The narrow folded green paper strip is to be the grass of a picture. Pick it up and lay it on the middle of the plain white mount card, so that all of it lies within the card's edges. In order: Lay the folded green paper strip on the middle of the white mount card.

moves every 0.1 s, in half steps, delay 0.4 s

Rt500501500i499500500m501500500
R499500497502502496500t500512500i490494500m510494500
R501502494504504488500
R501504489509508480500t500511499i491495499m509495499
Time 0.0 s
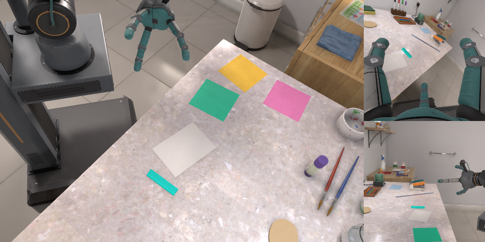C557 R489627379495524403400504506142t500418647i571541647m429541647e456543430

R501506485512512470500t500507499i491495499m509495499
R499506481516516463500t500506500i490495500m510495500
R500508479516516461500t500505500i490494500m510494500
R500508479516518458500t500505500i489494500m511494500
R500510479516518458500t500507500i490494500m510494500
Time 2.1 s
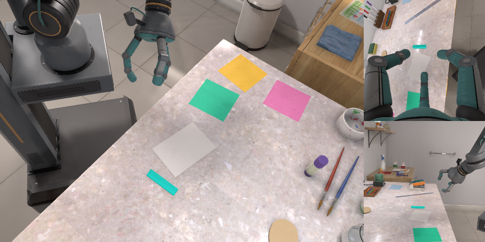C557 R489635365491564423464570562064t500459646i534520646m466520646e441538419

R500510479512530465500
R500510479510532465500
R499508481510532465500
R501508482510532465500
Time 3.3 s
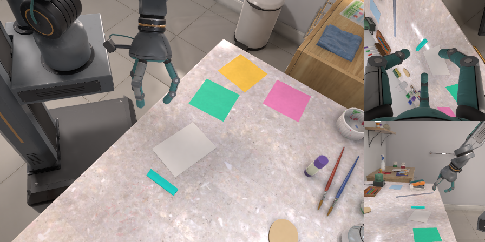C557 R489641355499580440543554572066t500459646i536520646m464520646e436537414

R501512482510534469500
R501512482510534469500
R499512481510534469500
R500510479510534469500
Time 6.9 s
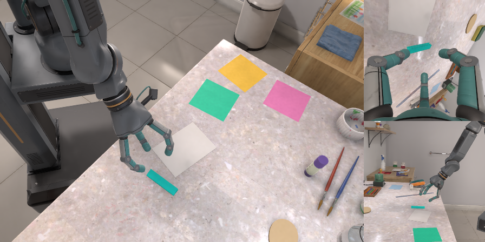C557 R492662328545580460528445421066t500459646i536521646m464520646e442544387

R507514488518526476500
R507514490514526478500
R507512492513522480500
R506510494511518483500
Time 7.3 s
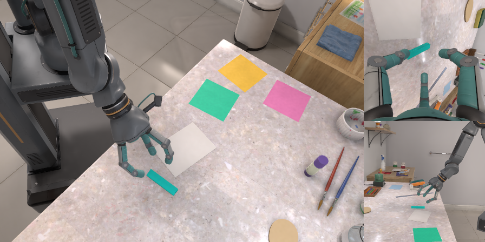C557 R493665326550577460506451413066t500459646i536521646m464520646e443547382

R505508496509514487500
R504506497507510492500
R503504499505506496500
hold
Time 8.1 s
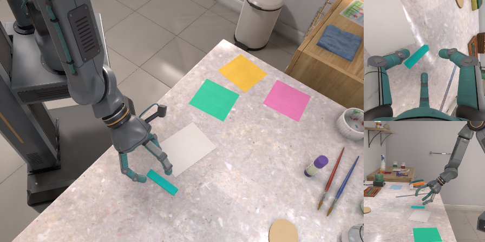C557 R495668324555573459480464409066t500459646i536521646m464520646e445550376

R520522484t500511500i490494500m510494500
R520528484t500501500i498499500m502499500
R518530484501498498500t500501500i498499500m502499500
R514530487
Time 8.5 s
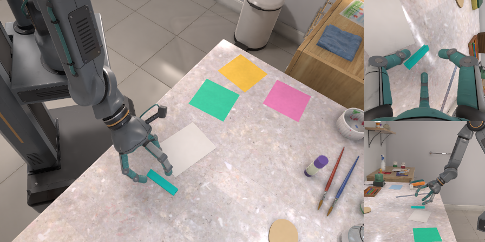C557 R496669323555573459480464409056t500465646i531518646m469518646e446551375

R509526491t500503500i497498500m503498500
R507520495
R504516497t500504500i497498500m503498500
R502510501t500501500
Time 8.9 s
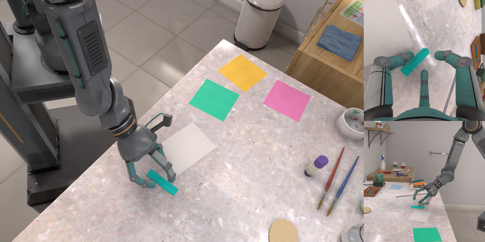C557 R499674320556573460481465408046t500469646i527515647m473515647e450555370

Rt500501500
Rt500501500i498499500m502499500
R500500500
Rm502499500
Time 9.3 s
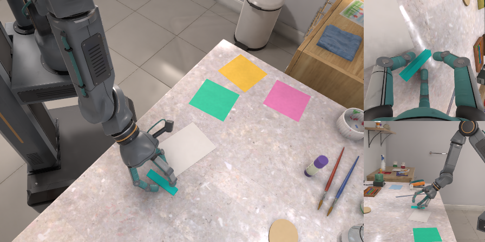C557 R500677319556573460481465408039t500472646i524514646m476514646e451558367

Ri501500500m499500500
Rm499501500
R499500502t500504500i496498500m504498500
Rm504498500
R496502503t500504500m504498500
R496502503t500504500i496498500m504498500
R496502503t500504500i496498500m504498500
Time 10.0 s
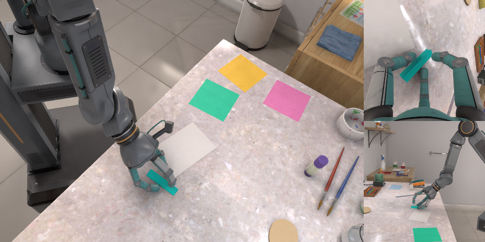C557 R500678319556573460481465408036t500473646i523513647m477513646e451558367

R496502503t500504500i496498500m504497500
Rt500504500i496497500m504497500
R499502502t500505500i496497500m505497500
R499500502t500505500i496497500m505497500
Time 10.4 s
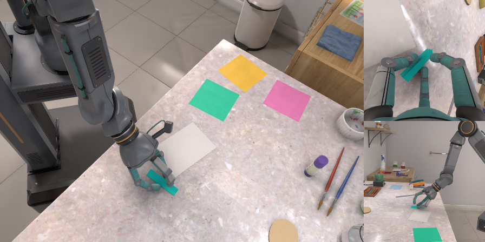C557 R499678319556573460481465408025t500479646i518510647m482510647e451558366

Rt500505500i495498500m505497500
Rt500505500i495498500m505497500
Rt500505500i495498500m506496499
Rt500506500i495497500m506495499
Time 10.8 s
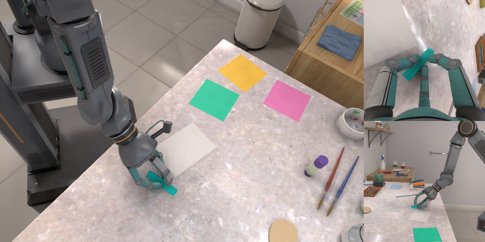C557 R499679320556573460481465408015t500484646i513507647m487507647e451558366

Rt500507500i495497500m506495499
Rt500506499i495497499m506496499
R502494501t500507499i494496499m507496499
R502486501t500505498i495497498m505497498
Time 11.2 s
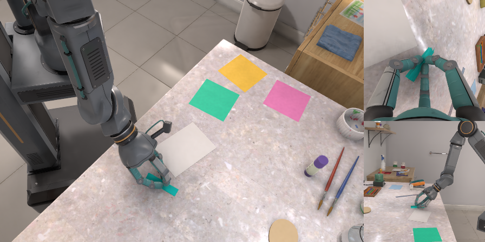C557 R499679320556573460481465408005t500488647i508505647m491506648e451558366

R503470504t500506497i495496497m505496496
R503458506t500507497i494496497m506495496
R505448512
R508446515i494496497
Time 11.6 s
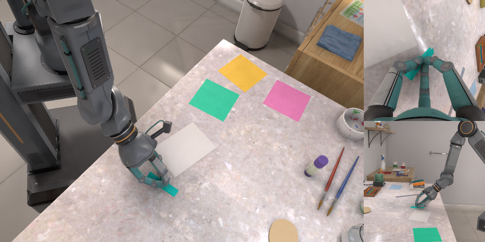C557 R499678320556573460481465408000t500491649i506504649m494504649e451558367

R507458513
hold
hold
hold
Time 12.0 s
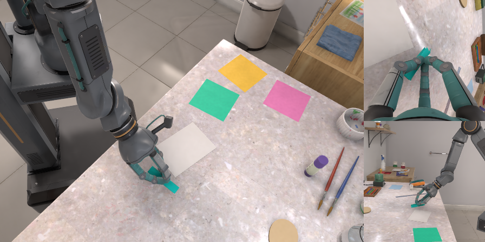C557 R499672321556573460481465408000t500491649i506504649m494504649e448553373

hold
hold
R503496506500492500500
R507492513500484500500
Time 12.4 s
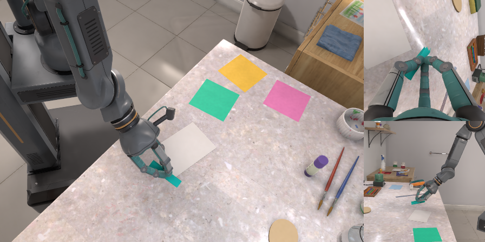C557 R500668322556573460481465408000t500491649i506504649m494504649e448551376

R514486521500472500500
R517484527499462502500
R520484531499456502500
R520488534500454500500
R520490534500454500500
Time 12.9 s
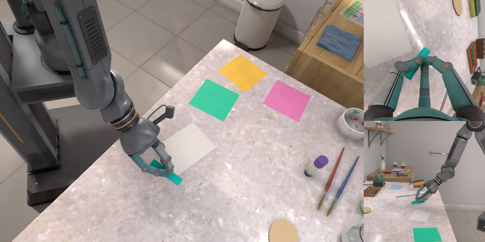C557 R501667324559573464488465407000t500491649i506504649m494504649e447550376

R522492535500454500500
R521494536500454500500
R521498536500454500500
R521502536500454500500
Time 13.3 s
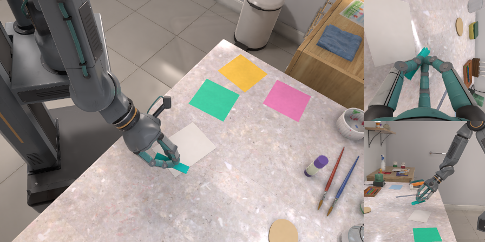C557 R505664330566573480512464407000t500491649i506504649m494504649e445550376

R522504535500454500500
R522510535502452501500
R521516532502452501500
R521522529500454500500
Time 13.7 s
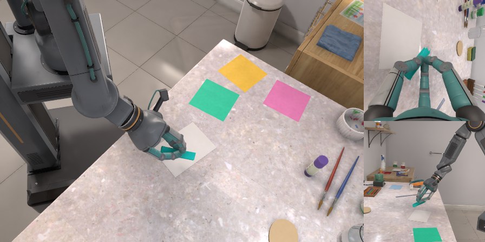C557 R508664336568573498536464414000t500491649i506504649m494504649e446551374

R518528526500454500500
R515532519500454500500
R509536512499456502500
R507538508500460500500
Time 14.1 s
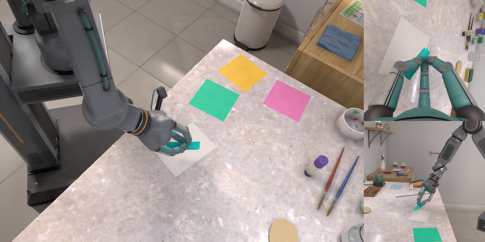C557 R512666342566573517558464427000t500491649i506504649m494504649e449555370

R504536505500466500500
R503530504500478500500
R501522503
R501514503
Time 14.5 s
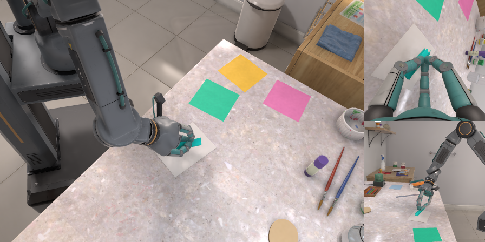C557 R514673345559573534576464446000t500492649i506504649m494504649e454562363

R500508500
R500504500
hold
hold
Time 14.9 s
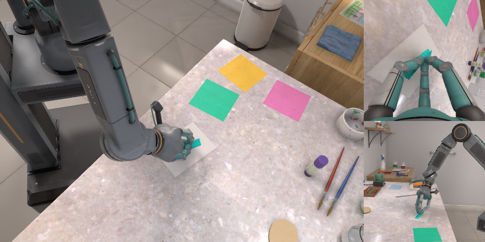C557 R514677346556573538580464452000t500492649i506504649m494504649e456566360

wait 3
R501498503
hold
hold
R499494502t500505497i495497497m505496497
R498488504t500494499i505503499m495502499
R498482504t500482499i519511499m482510499
R496476503t500478498i522512498m475514498
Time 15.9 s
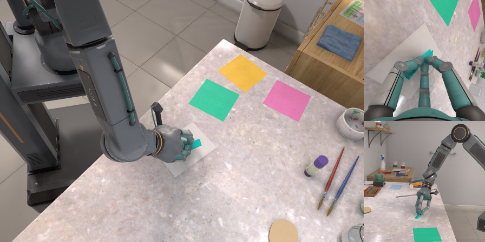C557 R514678346556574538580464452000t500492649i506504649m494504649e457566360

R492462498t500479499i521512499
R484446491t500487499
R472428480
R461418472
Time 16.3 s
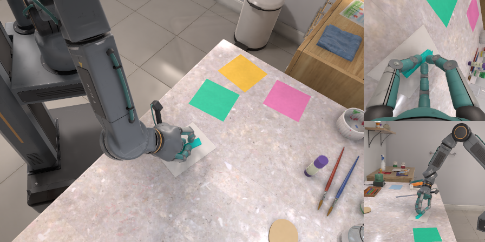C557 R514675346556574538580464452028t500477648i519511647m481511648e456565361

R452418467
R451428469
R460446474
R473466483
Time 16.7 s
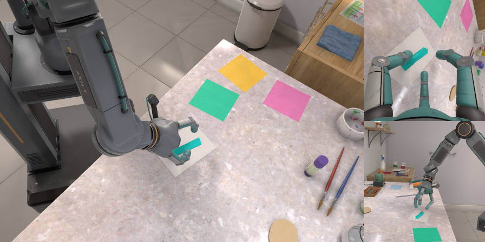C557 R509663343556574538580464452056t500464647i531518647m469518646e450559365

R487482491
R495492497
hold
hold
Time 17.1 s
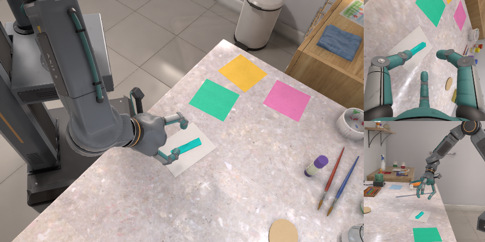C557 R503655338556574538580464451056t500464647i531518647m469518646e444555367

hold
hold
hold
hold
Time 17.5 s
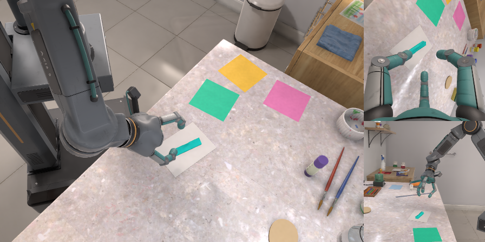C557 R502654338556574538580464452056t500464647i531518647m469518646e444555367

hold
hold
hold
hold
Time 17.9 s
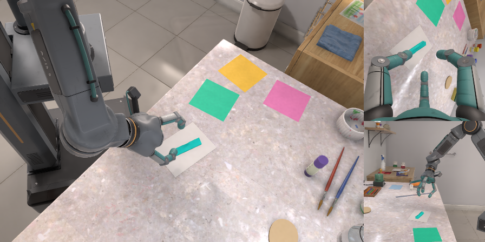C557 R502654338556574538580464452056t500464647i531518647m469518646e444555367

hold
hold
hold
hold
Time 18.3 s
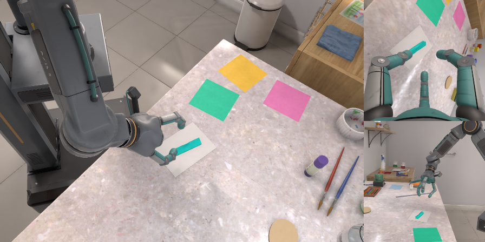C557 R502654338556574538580464452056t500464647i531518647m469518646e444555367

done
